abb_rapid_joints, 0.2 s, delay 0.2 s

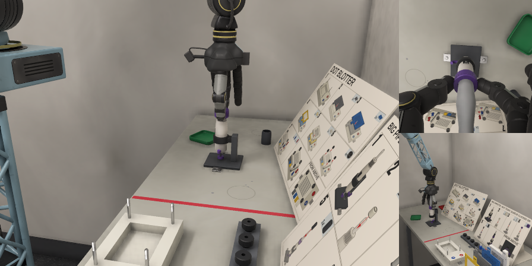R joints 62 33 6 118 -6 29 -68, 365 -481 976, 0 0 -100, 96 28 0, 31, tips 0 -28 176, 30 100 174, 0 26 177, -30 101 174. Torso joints 602. Base. Camera -500 -879 1250, 83 45 -34, 48 -88 0
MoveAbsJ [62.1,33.4,5.5,117.9,-6.2,29.2,-68.1], vmax, fine, tool0;
g_MoveTo 31.2;
Set_thumb [0.0,-28.3,175.7];
Set_index [30.3,99.9,174.2];
Set_middle [0.0,26.2,177.4];
Set_ring [-30.3,100.6,174.1];
Set_torso [601.8];
Set_base [0.0,0.0,0.0];

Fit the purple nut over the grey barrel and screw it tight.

MoveAbsJ [51.3,33.3,-7.4,118.2,8.5,28.9,-29.9], vmax, fine, tool0;
g_MoveTo 16.6;
Set_thumb [0.0,-0.2,164.0];
Set_index [30.3,94.6,176.1];
Set_middle [0.0,-15.2,157.1];
Set_ring [-30.3,97.3,175.7];
Set_base [0.1,0.0,0.0];
